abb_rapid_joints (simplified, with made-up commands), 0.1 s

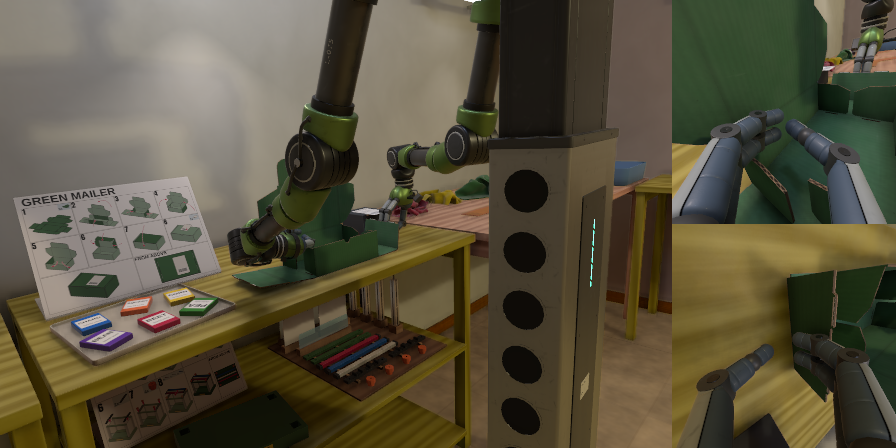R joints 24 9 81 -5 -88 -108, 484 -327 48, 6 57 -82, 8 82 57, 21, tips 0 -20 146, 12 18 146, -12 18 146. L joints 0 13 48 76 -89 -37, 545 -4 85, 54 -84 -8, -82 -51 -24, 2, tips 0 10 146, 12 -9 146, -12 -9 146. Torso joints 754. Base. Camera -368 765 373, 69 -69 -21, -72 -70 -7
T_ROB_R: MoveAbsJ [23.9,8.6,80.8,-4.8,-87.9,-108.1], v10, fine, tool0;
T_ROB_R: g_MoveTo 20.8;
T_ROB_R: Set_thumb [0.0,-20.1,145.7];
T_ROB_R: Set_index [11.5,17.7,146.4];
T_ROB_R: Set_middle [-11.5,17.9,146.4];
T_ROB_L: MoveAbsJ [-0.3,13.2,47.6,75.9,-89.3,-37.4], v10, fine, tool0;
T_ROB_L: g_MoveTo 2.5;
T_ROB_L: Set_thumb [0.0,10.5,145.7];
T_ROB_L: Set_index [11.5,-8.8,146.5];
T_ROB_L: Set_middle [-11.5,-9.4,146.4];
Set_torso [754.4];
Set_base [0.0,0.0,0.0];

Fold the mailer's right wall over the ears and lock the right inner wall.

T_ROB_R: MoveAbsJ [25.0,9.1,82.8,4.2,-93.7,-109.1], v400, fine, tool0;
T_ROB_R: g_MoveTo 30.6;
T_ROB_R: Set_thumb [0.0,-25.1,145.7];
T_ROB_R: Set_index [11.5,25.7,146.4];
T_ROB_R: Set_middle [-11.5,23.9,146.4];
T_ROB_L: MoveAbsJ [-0.4,15.1,41.0,77.5,-88.2,-45.3], v300, fine, tool0;
T_ROB_L: g_MoveTo 1.9;
T_ROB_L: Set_thumb [0.0,11.1,145.8];
T_ROB_L: Set_index [11.5,-9.8,146.9];
T_ROB_L: Set_middle [-11.5,-7.4,146.0];
Set_torso [753.1];
Set_base [-0.1,0.0,0.0];
